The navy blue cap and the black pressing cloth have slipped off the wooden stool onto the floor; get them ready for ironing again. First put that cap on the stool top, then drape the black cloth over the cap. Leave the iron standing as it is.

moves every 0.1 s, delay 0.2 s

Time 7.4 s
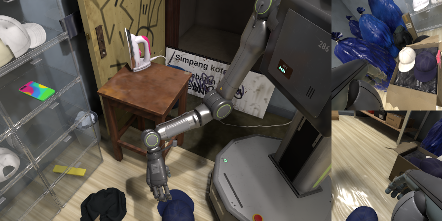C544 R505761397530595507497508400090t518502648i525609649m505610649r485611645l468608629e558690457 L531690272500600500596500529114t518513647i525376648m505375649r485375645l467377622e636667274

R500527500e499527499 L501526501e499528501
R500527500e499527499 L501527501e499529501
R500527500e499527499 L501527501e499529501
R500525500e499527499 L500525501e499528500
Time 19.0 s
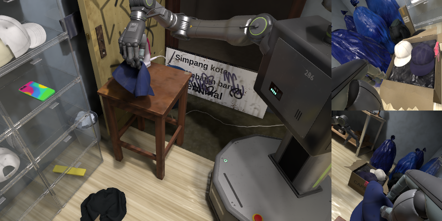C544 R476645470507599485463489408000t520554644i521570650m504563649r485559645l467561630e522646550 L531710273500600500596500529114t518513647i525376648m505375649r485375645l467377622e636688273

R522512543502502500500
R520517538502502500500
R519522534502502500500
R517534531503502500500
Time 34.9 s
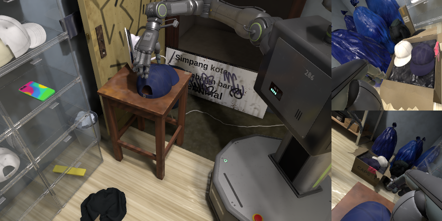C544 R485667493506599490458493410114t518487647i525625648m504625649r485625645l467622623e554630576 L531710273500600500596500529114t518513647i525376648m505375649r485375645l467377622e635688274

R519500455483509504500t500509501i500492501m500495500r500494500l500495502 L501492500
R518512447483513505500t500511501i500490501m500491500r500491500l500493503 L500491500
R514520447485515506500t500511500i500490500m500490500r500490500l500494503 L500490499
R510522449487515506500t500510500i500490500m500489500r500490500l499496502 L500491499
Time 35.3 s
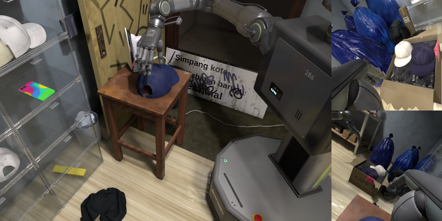C544 R489661485503597478457481411110t518493648i525619649m504623649r485623645l468618625e557623578 L532709273500600500596500529114t518513647i525376648m505375649r485375645l467377622e635687273

R506522454489515506500t500504500i500497500m500489500r500490500l499497501 L501491500
R502521458492514505500t500503500i500497500m500495500r500495500 L501492500
R499521462494514504500i500497500m500496500r500496500 L501492500
R498520464495514504500t500507500i500497500m500501500 L500493500
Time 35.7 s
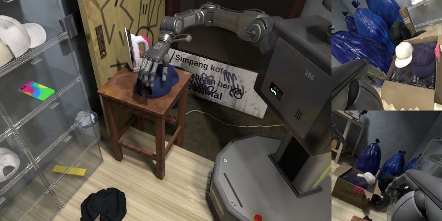C544 R492668468493593464445466423086t518505648i525608649m505609649r485609645l467609629e558645575 L531706273500600500596500529114t518513647i525376648m505375649r485375645l467377622e635685271

R496521465496514504500t500499500i500501500m500499500r500499500 L500493500
R495521467498513503500t499500500i500501500r500499500 L501492500
R493521468499513502500t500498500i500499500m500498500l500499501 L501492500
R492521469499513502500 L501492500
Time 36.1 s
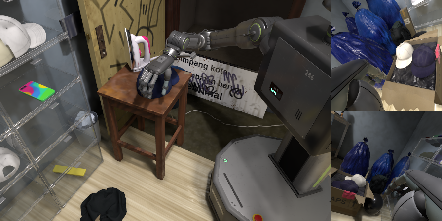C544 R491675456483590460436459435080t518509648i525606649m505607649r485606645l467608629e558674560 L531704273500600500596500529114t518513647i525376648m505375649r485375645l467377622e634684270

R490521470500513501500l500499500 L500493500
R488522471501513501500 L500492500
R487522471501513500500 L501492501
R485524470502514500500 L501491501
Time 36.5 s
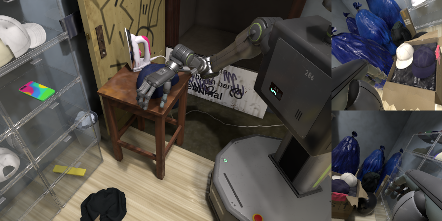C544 R488683446475589462428457446080t518507648i525605649m505605649r485605645l468605630e559699534 L531702273500600500596500529114t518513647i525376648m505375649r485375645l467377622e634682268

R482525470502514499500 L501491501
R479527469503515498500 L500491500
R474529468504516497500 L500490500
R468533464505519495500 L500489500
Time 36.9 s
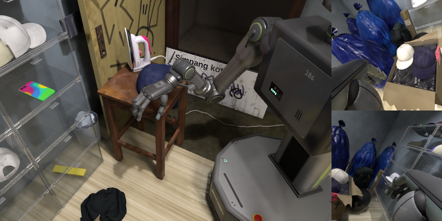C544 R483690436470590467420458458080t518507648i525605649m505605649r485605645l468603631e564714504 L532699273500600500596500529114t518513647i525376648m505375649r485375645l467377622e633681267

R461537462506521493500 L501488501
R456539462507521490500 L501488501
R452538464507521489500 L501488501
R449537468506520488500 L500488501
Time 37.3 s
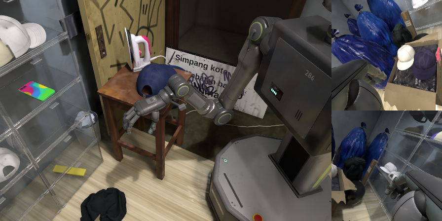C544 R473701425470593477411464473080t518507648i525605649m505605649r485605645l468603631e568718472 L531696272500600500596500529114t518513647i525376648m505375649r485375645l467377622e633678266

R448534471506519487500 L500489501
R449531476505517487500 L500490501
R454526482504514488500 L501491501
R463520488503511491500 L501493501
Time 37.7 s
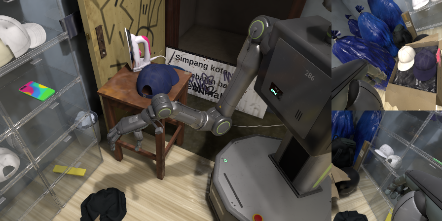C544 R457714414481597489402480492080t518507648i525605649m505605649r485605645l468603631e559712453 L531693272500600500596500529114t518513647i525376648m505375649r485375645l467377622e632676264

R473513493502508494500 L501495501
hold
hold
hold
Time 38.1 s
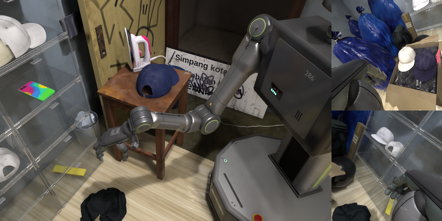C544 R445722408492600495400493505080t518507648i525605649m505605649r485605645l468603631e545703448 L531691273500600500596500529114t518513647i525376648m505375649r485375645l467377622e631674263

hold
hold
hold
hold
L500498501
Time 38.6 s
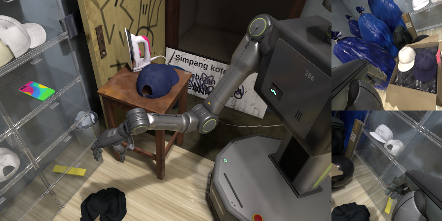C544 R443723408493600496400493507080t518507648i525605649m505605649r485605645l468603631e543702448 L531691272500600500596500529114t518513647i525376648m505375649r485375645l467377622e631674263

R499500501 L501497501
hold
hold
R500499501
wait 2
L500499501
R501502501e498503500 L500502501e498506501
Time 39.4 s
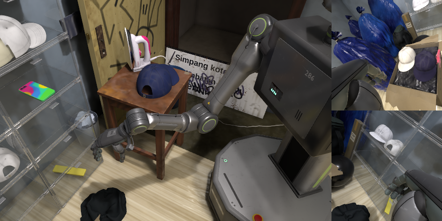C544 R443723408493600496400493507080t518507648i525605649m505605649r485605645l468603631e543702449 L532690273500600500596500529114t518513647i525376648m505375649r485375645l467377622e631674262

R501507501e498508500 L500507501e498510501
R501513501e498514500 L501512501e498516501
R500519500e498519500 L501518501e499521501
R500523500e499523500 L501523501e499526501
R500528500e499526500 L500528501e499530503
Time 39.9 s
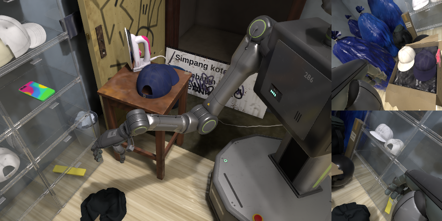C544 R443725408493600496400493507080t518507648i525605649m505605649r485605645l468603631e543704449 L532693273500600500596500529114t518513647i525376648m505375649r485375645l467377622e631676262

R500533501e501528501 L500532501e500534504
R501532501e501528501 L500531501e500533503
R501529501e500528501 L501528501e499530502
R501527500e499527500 L501527501e499530501
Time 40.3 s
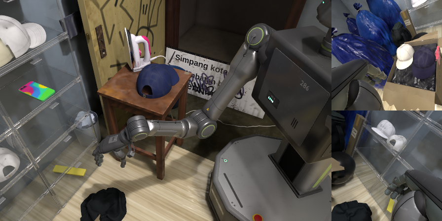C544 R443734408493600496400493507080t518507648i525605649m505605649r485605645l468603631e543713449 L531701273500600500596500529114t518513647i525376648m505375649r485375645l467377622e631685263

R500527500e499527500 L501527501e499530501
R500527500e498527500 L500526500e499529501
R500526501e499527500 L500526500e499529501
R500525501e499527500 L500525500e498528501
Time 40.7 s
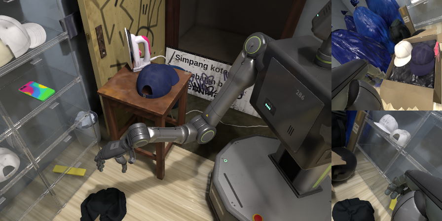C544 R443744408493600496400493507080t518507648i525605649m505605649r485605645l468603631e543722449 L532711273500600500596500529114t518513647i525376648m505375649r485375645l467377622e632695263

R501526501e499527501 L501526501e499529501
R501526501e499527500 L501526501e499529501
R501526501e499527500 L500525501e499528501
R500527500e499526500 L500526501e499529501
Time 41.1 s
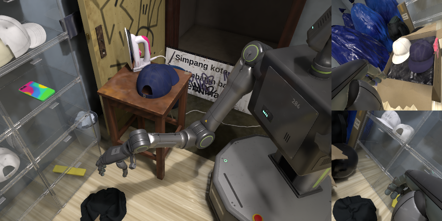C544 R443753408493600496400493507080t518507648i525605649m505605649r485605645l468603631e543731449 L532720273500600500596500529114t518513647i525376648m505375649r485375645l467377622e632703263

R500526500e499526500 L500525501e499528501
R500526500e499526500 L500525501e499528501
R500525500e499526500 L501525500e499528501
R500525501e499526500 L501525500e499528501
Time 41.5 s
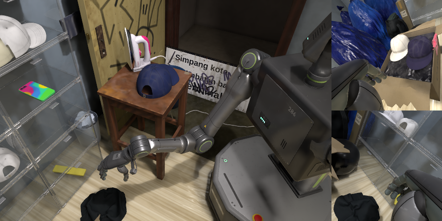C544 R443762408493600496400493507080t518507648i525605649m505605649r485605645l468603631e543740449 L531729273500600500596500529114t518513647i525376648m505375649r485375645l467377622e632712263

R500526501e499526500 L501526500e499528501
R501526501e499527500 L500526501e499529501
R501526500e499527500 L500525501e499529501
R501527500e499527500 L500526501e499529501
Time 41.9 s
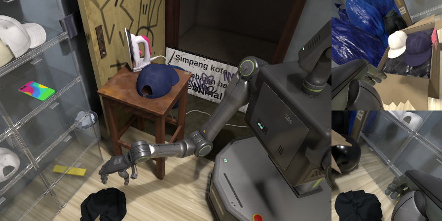C544 R443771408493600496400493507080t518507648i525605649m505605649r485605645l468603631e543748449 L532738273500600500596500529114t518513647i525376648m505375649r485375645l467377622e632721263

R500525500e499526500 L500524501e499528500
R500526500e499526500 L500525500e499528501
R500525500e499526500 L500525500e499528501
R500526501e499526501 L501525500e499528501
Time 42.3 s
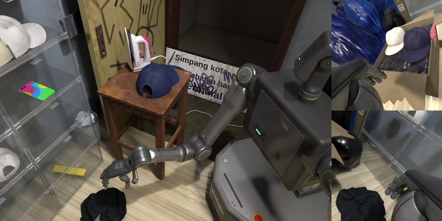C544 R443780408493600496400493507080t518507648i525605649m505605649r485605645l468603631e543757449 L532747273500600500596500529114t518513647i525376648m505375649r485375645l467377622e632730263

R500525501e499526501 L501524501e499527500
R500522501e498526500 L501522501e499525499
R500517500e497524500 L500517501e498522498
R500511500e497517500 L500512500e498516498
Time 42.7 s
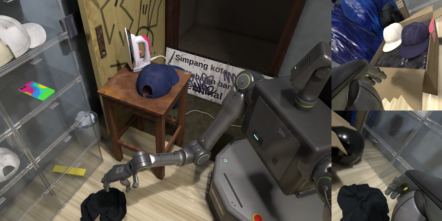C544 R443788408493600496400493507080t518507648i525605649m505605649r485605645l468603631e543766449 L532755273500600500596500529114t518513647i525376648m505375649r485375645l467377622e632739263

R500506500
hold
hold
hold
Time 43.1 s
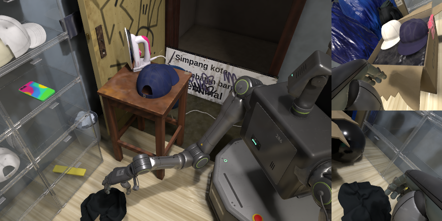C544 R443793408493600496400493507080t518507648i525605649m505605649r485605645l468603631e542772449 L532760273500600500596500529114t518513647i525376648m505375649r485375645l467377622e631744262

R494508500
R486516499501501501500
R477528498501502502500
R471538497502502502500
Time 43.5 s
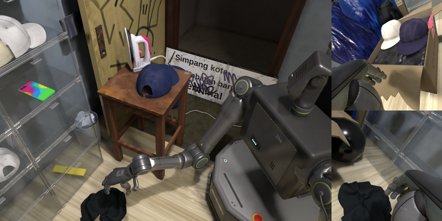C544 R442794408493600496400493507080t518507648i525605649m505605649r485605645l468603631e542772449 L532761273500600500596500529114t518513647i525376648m505375649r485375645l467377622e631744262

R469546496502502503500
R469553496502502503500
R474557497502502503500
R478559498501502503500
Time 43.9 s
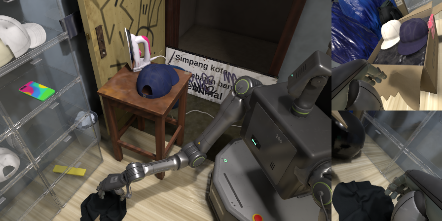C544 R433807407491600499401491509080t518507648i525605649m505605649r485605645l468603631e538770449 L532761273500600500596500529114t518513647i525376648m505375649r485375645l467377622e631744262

R485556499
R490550500500501502500
R495540500
R498530500
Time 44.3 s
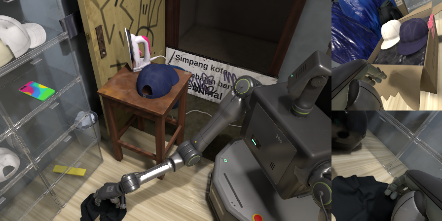C544 R426826407490599501401490511080t518507648i525605649m505605649r485605645l468603631e532765447 L532761273500600500596500529114t518513647i525376648m505375649r485375645l467377622e631744262

R500518499
hold
hold
R500499500
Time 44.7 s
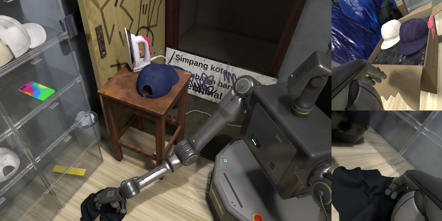C544 R425836407489599501401489511080t518507648i525605649m505605649r485605645l468603631e528761445 L532761273500600500596500529114t518513647i525376648m505375649r485375645l467377622e631744262

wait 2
R500500500
R500502500
R500505500
R500506501
R501507501
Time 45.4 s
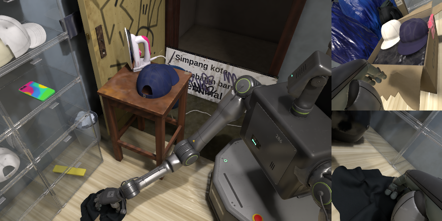C544 R425837406488599500401488511080t518507648i525605649m505605649r485605645l468603631e528760445 L532761273500600500596500529114t518513647i525376648m505375649r485375645l467377622e631744262

R501506501
R501506500
R500506500
R500499500
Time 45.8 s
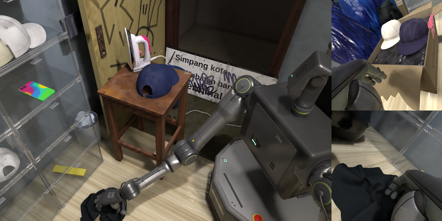C544 R425839406488599500401488511080t518507648i525605649m505605649r485605645l468603631e527759444 L532761273500600500596500529114t518513647i525376648m505375649r485375645l467377622e631744262

R501499501
Rt501502500
Rt501502500
hold
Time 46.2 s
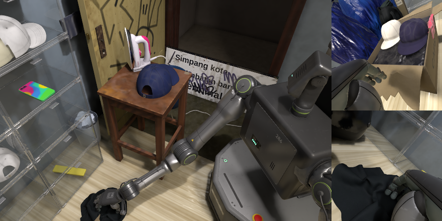C544 R424839406489599500401489511081t517506648i525605649m505605649r485605645l468603631e526758444 L532761273500600500596500529114t518513647i525376648m505375649r485375645l467377622e631744262

hold
Rt501502500i500501500
Rt500505500i500497500m500496500r500496500l499501499
R501500500t500506500i500496500m500495500r500495500l499500499
Rt500506500m500495500r500495500l499500499
Rt500505500i500496500m500495500r500495500l499502498
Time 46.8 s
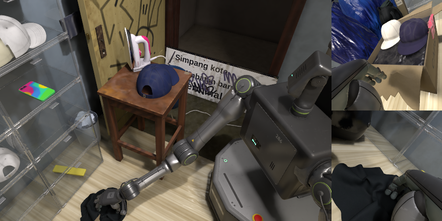C544 R424839406489599500401489511079t518507648i525605649m505604649r485604645l468602631e526758444 L532761273500600500596500529114t518513647i525376648m505375649r485375645l467377622e631744262

R501500501t500505500i500496500m500495500r500495500
R501501501t500505500i500496500m500495500r500495500
Rt500505500i500496500m500495500r500495500l499499499
Rt500505500i500495500m500495500r500495500l500495500
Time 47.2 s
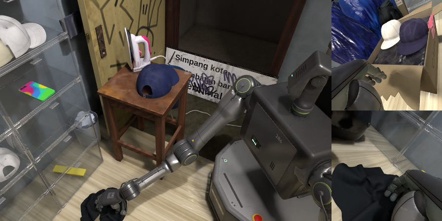C544 R425839406489599500401489511068t518512648i525599649m505597649r485597645l468601631e526758444 L532761273500600500596500529114t518513647i525376648m505375649r485375645l467377622e631744262

Ri500495500m500495500r500495500l500494500
Rt501505500i500495500m500495500r500495500l500494500
Rt501506500i500495500m500495500r500495500l500494500
R500501501i500494500m500495500r500495500l500494500
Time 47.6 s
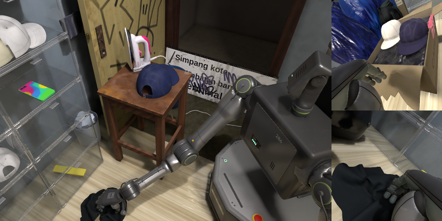C544 R425839406489599500401489511061t517513648i525593649m505591649r485591645l467597630e526758444 L532761273500600500596500529114t518513647i525376648m505375649r485375645l467377622e631744262

Ri500494500m500495500r500495500l500494500
Rt500506500i500494500m500495500r500495500l500494500
R500502501i500494500m500495500r500495500l500494500
Rt501507500i500494500m500495500r500495500l500495500
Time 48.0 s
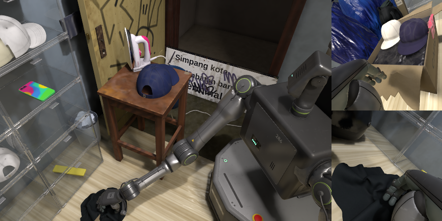C544 R425840406489599500401489511053t517515648i525586650m505585649r485585645l467590630e526758444 L532761273500600500596500529114t518513647i525376648m505375649r485375645l467377622e631744262

Rt501507500i500494500m500495500r500495500l500495500
Rt501508500i500494500m500495500r500495500l500495500
R501503502t501508500i500494500m500495500r500495500l500495500
Rt501509500i500494500m500495500r500495500l500496500
